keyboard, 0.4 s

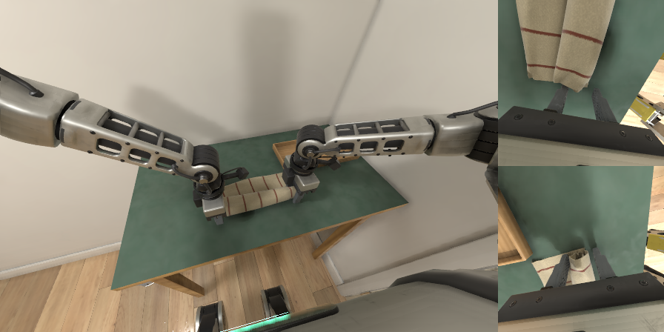R 141 453 292, 0 100 0, 26 0 -96, 44. L -90 452 224, 0 100 0, 27 0 -96, 44. Base. Head -12 48. Camera 474, 0 74 67, 100 0 0

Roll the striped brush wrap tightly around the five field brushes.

R> a12 r40 w33 L> a7 r40 w37
